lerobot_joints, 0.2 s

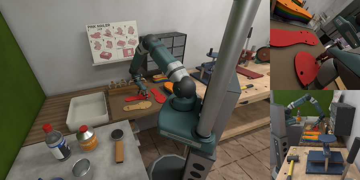R joints 30 51 93 73 171, 409 -216 923, 3 9 -100, -92 40 0, 69, tips 15 -11 123, 15 104 124, 6 43 74. Torso joints 731. Base. Camera 0 611 1581, 42 -73 -54, -88 -47 -6
{"j1.pos": 30.4, "j2.pos": 51.2, "j3.pos": 93.3, "j4.pos": 73.1, "j5.pos": 171.1, "grip.pos": 72, "thumb_x.pos": 14.7, "thumb_y.pos": -10.5, "thumb_z.pos": 123.3, "index_x.pos": 15.2, "index_y.pos": 104.0, "index_z.pos": 124.1, "middle_x.pos": 6.2, "middle_y.pos": 43.4, "middle_z.pos": 74.2, "t1.pos": 731.3, "forward.pos": 0.0, "left.pos": 0.0, "turn_left.pos": 0.0}

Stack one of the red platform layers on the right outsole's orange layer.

{"j1.pos": 30.4, "j2.pos": 51.3, "j3.pos": 93.4, "j4.pos": 72.7, "j5.pos": 171.1, "grip.pos": 72, "thumb_x.pos": 14.7, "thumb_y.pos": -10.5, "thumb_z.pos": 123.3, "index_x.pos": 15.3, "index_y.pos": 104.2, "index_z.pos": 124.0, "middle_x.pos": 6.2, "middle_y.pos": 43.4, "middle_z.pos": 74.3, "t1.pos": 731.3, "forward.pos": 0.0, "left.pos": 0.0, "turn_left.pos": 0.0}
